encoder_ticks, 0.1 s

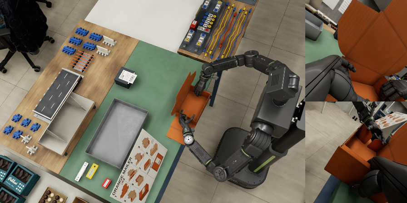R joints 41 37 -56 88 83 -63 -49, 480 -107 19, -5 2 -100, 14 99 1, 9, tips 13 36 103, 18 53 104, 4 62 104, -10 58 102, -24 60 92. L joints 15 39 -39 88 138 -27 -18, 501 96 70, -4 -99 -16, -100 4 0, 52, tips 19 7 103, 13 -79 106, 5 -36 62, -8 -34 56, -18 -32 51. Torso joints 783. Base. Camera 266 788 1853, 25 -34 -91, -90 -44 -8
2513,2469,1414,3050,2988,1326,1493,9,13,36,103,18,53,104,4,62,104,-10,58,102,-24,60,92,2217,2493,1609,3046,3623,1743,1847,52,19,7,103,13,-79,106,5,-36,62,-8,-34,56,-18,-32,51,783,0,0,2048

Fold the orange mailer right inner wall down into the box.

2517,2458,1410,3025,3000,1309,1495,10,13,35,103,18,54,104,4,63,104,-10,59,102,-24,61,92,2220,2492,1605,3040,3624,1742,1853,51,18,7,103,11,-78,106,5,-36,62,-8,-34,56,-18,-33,52,782,0,0,2048
